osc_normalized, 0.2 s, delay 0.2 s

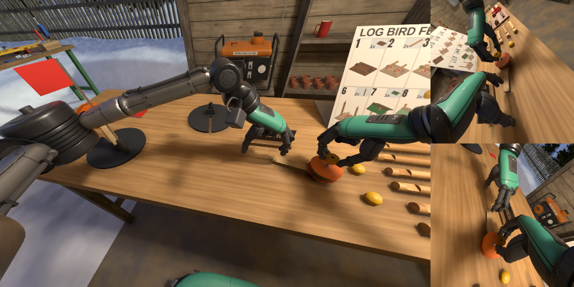R 471 -203 69, 3 0 -100, 66 75 2, 18, tips 16 32 123, 23 66 125, 6 65 124, -10 43 56, -22 42 51. L 490 -46 55, 0 0 -100, -13 99 0, 86, tips 15 4 125, 24 -97 125, 6 -97 125, -10 -40 66, -21 -40 59. Base. Head 11 30. Camera 216 18 355, 67 17 -72, 19 -98 -6

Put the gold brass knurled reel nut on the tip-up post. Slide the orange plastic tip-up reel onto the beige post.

[0.002, 0.001, -0.036, 0.000, 0.000, 0.000, 0.94, 0.000, 0.000, 0.000, 0.000, 0.000, 0.000, 0.000, 0.000, 0.000, 0.000, 0.000, 0.000, 0.000, 0.000, 0.000, -0.004, -0.002, -0.059, 0.000, 0.000, 0.000, -0.80, 0.000, 0.000, 0.000, 0.000, 0.000, 0.000, 0.000, 0.000, 0.000, 0.000, 0.000, 0.000, 0.000, 0.000, 0.000, 0.000, 0.000, 0.000, 0.000, 0.000]
